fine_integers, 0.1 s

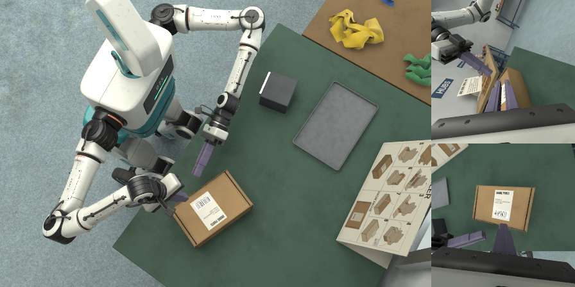R 373 -302 963, 30 25 -92, -45 -81 -37, 0. L 372 -201 934, -3 -95 -31, -48 28 -83, 10. Base. Camera 605 -524 2346, -14 30 -94, 91 41 -1
37335,-30171,96264,-26927,7415,-3310,0,37244,-20133,93362,5499,-22442,16241,1016,0,0,0

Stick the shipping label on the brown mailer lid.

36015,-33429,98965,-26895,7432,-3198,4000,39389,-17480,96061,5411,-22424,16197,5016,-3,-2,0
